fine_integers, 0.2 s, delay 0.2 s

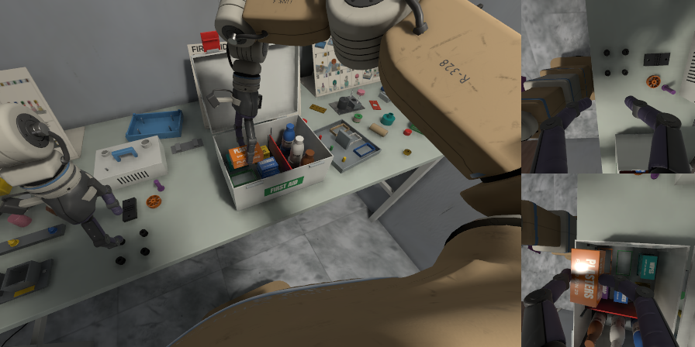R 465 -127 179, -20 21 -96, 98 2 -20, 38, tips 0 -61 146, 0 -6 135. L 357 179 173, 0 0 -100, 100 0 0, 49, tips 0 33 146, 0 -32 146. Base. Camera 88 -26 566, 56 -23 -79, -38 -92 0
46463,-12733,17901,-20148,-20157,-149,3825,0,-6087,14637,0,-602,13459,35669,17903,17268,22145,22246,13,4910,0,3324,14572,0,-3246,14614,0,0,0

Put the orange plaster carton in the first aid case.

46495,-12842,17881,-20149,-20152,-148,2295,0,-5235,14780,0,-1624,12681,35706,17798,17273,22146,22245,18,4892,0,3301,14572,0,-3268,14615,-306,1152,1
